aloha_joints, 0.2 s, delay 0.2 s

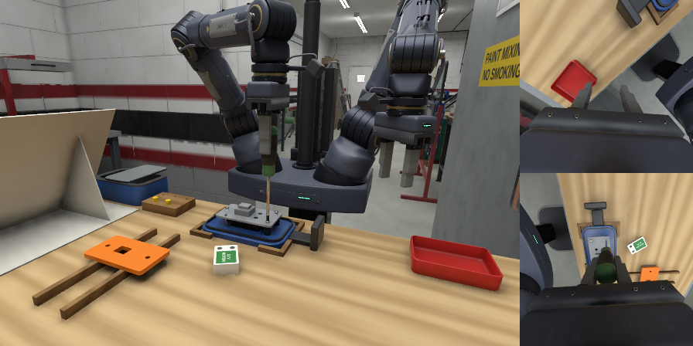R joints -15 48 43 74 -43 88 -31, 454 57 1088, 0 -1 -100, 100 4 0, 29. L joints -22 6 -30 113 -19 60 -48, 366 292 1033, 0 0 -100, -77 -64 0, 52. Torso joints 539. Base. Camera 982 274 1198, -88 -39 -28, -41 91 1
[-0.391, 0.106, -0.517, 1.976, -0.337, 1.052, -0.830, 0.47, -0.270, 0.837, 0.744, 1.293, -0.747, 1.529, -0.544, 0.26, 0.539, 0.000, 0.000, 0.000]

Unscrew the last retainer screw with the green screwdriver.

[-0.390, 0.107, -0.517, 1.976, -0.337, 1.051, -0.830, 0.47, -0.189, 0.900, 0.915, 1.305, -0.868, 1.584, -1.422, 0.00, 0.539, 0.000, 0.000, 0.000]
